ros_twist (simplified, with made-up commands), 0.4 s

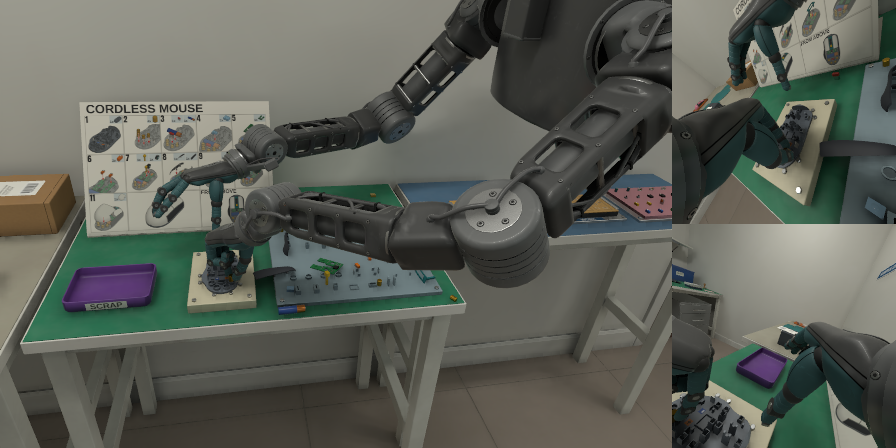R 688 -89 100, 37 38 -85, 89 11 44, 96, tips 15 -12 123, 21 106 124, 4 106 125, -13 107 122. L 608 13 37, 7 -4 -100, -70 71 -8, 0, tips 15 -37 124, 16 -57 126, 7 -43 69, -10 -41 61. Base. Camera 586 780 587, -19 -84 -50, -98 20 5

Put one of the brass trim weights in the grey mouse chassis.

right_twist: {linear: {x: 0.000, y: 0.000, z: 0.000}, angular: {x: 0.00, y: 0.00, z: 0.00}}
right_gripper: {position: 0.096}
right_thumb: {thumb_x: 0.000, thumb_y: 0.000, thumb_z: 0.000}
right_index: {index_x: 0.000, index_y: 0.000, index_z: 0.000}
right_middle: {middle_x: 0.000, middle_y: 0.000, middle_z: 0.000}
right_ring: {ring_x: 0.000, ring_y: 0.000, ring_z: 0.000}
left_twist: {linear: {x: -0.001, y: 0.003, z: 0.007}, angular: {x: 0.04, y: 0.04, z: 0.00}}
left_gripper: {position: 0.000}
left_thumb: {thumb_x: 0.000, thumb_y: 0.000, thumb_z: 0.000}
left_index: {index_x: 0.000, index_y: 0.000, index_z: 0.000}
left_middle: {middle_x: 0.000, middle_y: 0.000, middle_z: 0.000}
left_ring: {ring_x: 0.000, ring_y: 0.000, ring_z: 0.000}
cmd_vel: {linear: {x: 0.000, y: 0.000}, angular: {z: 0.000}}
